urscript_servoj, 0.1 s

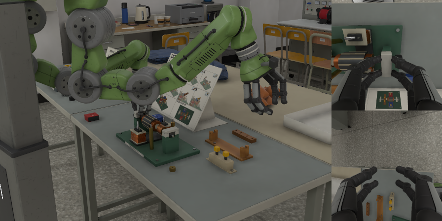R joints 55 -7 84 56 128 138 -95, 373 -614 1122, 25 -35 -90, -94 15 -32, 41, tips 19 -29 147, 18 29 147, -18 29 147, -18 -29 147. L joints -19 -15 63 64 59 -146 -25, 463 61 916, 1 -1 -100, 23 97 0, 18, tips 18 16 146, 18 -18 146, -18 -17 146, -18 17 146. Torso joints 747. Base. Camera -551 -1173 1488, 64 69 -34, 72 -69 -2
servoj([0.9612, -0.1188, 1.4718, 0.9782, 2.2354, 2.4027, -1.6622]) # right
rq_move(171) # right
set_thumb([0.019, -0.029, 0.147]) # right
set_index([0.018, 0.029, 0.147]) # right
set_middle([-0.018, 0.029, 0.147]) # right
set_ring([-0.018, -0.029, 0.147]) # right
servoj([-0.3378, -0.2557, 1.0984, 1.1169, 1.0251, -2.5462, -0.4434]) # left
rq_move(219) # left
set_thumb([0.018, 0.016, 0.146]) # left
set_index([0.018, -0.018, 0.146]) # left
set_middle([-0.018, -0.017, 0.146]) # left
set_ring([-0.018, 0.017, 0.146]) # left
set_torso([0.747])
set_base([0.000, 0.000, 0.0000])

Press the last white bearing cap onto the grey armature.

set_thumb([0.019, -0.028, 0.147]) # right
servoj([-0.3383, -0.2558, 1.0825, 1.1258, 1.0124, -2.5302, -0.4543]) # left
rq_move(249) # left
set_thumb([0.018, -0.005, 0.137]) # left
set_index([0.018, 0.012, 0.131]) # left
set_middle([-0.018, 0.013, 0.132]) # left
set_ring([-0.018, -0.011, 0.132]) # left
